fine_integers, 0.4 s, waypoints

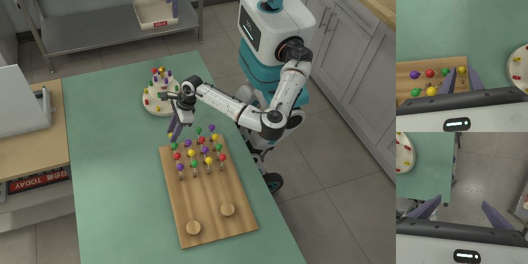R 370 -420 231, 0 0 -100, 0 -100 0, 128. L 545 249 101, 34 0 -94, 1 -100 0, 36. Base. Camera 676 1048 1148, -18 -59 -79, -96 29 0
37006,-42002,23131,-31415,3,4,12800,54521,24899,10073,-30913,-211,-5464,3589,0,0,0

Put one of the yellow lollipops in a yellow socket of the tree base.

37013,-42018,23184,-31413,6,2,12800,54551,24926,9647,-30918,-229,-5485,1889,-2,1,0
